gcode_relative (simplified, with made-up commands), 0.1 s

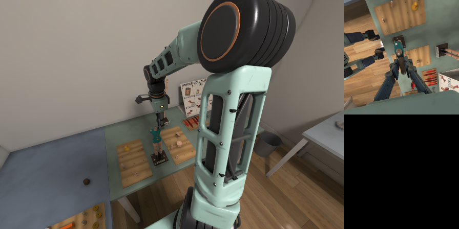R 457 -44 295, 1 -3 -100, 100 0 1, 18. Base. Camera -2 100 765, 70 -32 -64, -41 -91 0

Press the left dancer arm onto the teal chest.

G91 G1 X0.0 Y0.0 Z0.0 A0.0 B0.0 C0.0 S28.2
